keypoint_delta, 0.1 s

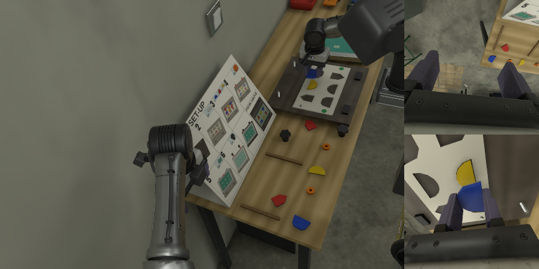R 235 954 1047, -1 100 -1, -86 0 50, 34. L -167 700 436, 0 100 0, 47 0 88, 94. Base. Camera 1041, -15 75 64, 98 20 0

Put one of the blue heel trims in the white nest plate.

R525516538494500508509500496 L500500500 B500500500
